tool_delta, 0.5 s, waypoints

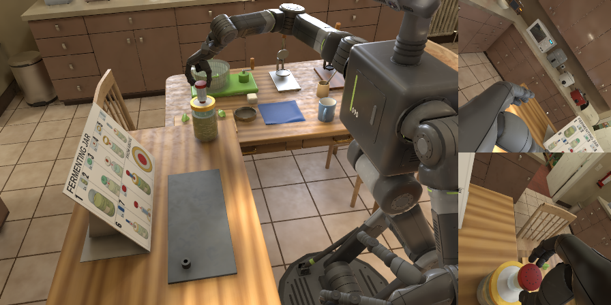R -135 584 1155, 1 100 -1, -91 2 42, 46, tips 15 14 125, 24 75 126, 6 75 126, -10 43 57, -22 41 51. L 156 479 312, -75 9 66, 63 -19 75, 96, tips 15 12 123, 21 -106 124, 4 -106 125, -13 -107 122, -28 -104 102. Base. Camera 1718, -3 62 78, 100 5 0

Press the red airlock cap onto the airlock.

R501500491500500500505t500500500i499504500m500504500r500499507l500499506 L500500500500500500500 B500500500
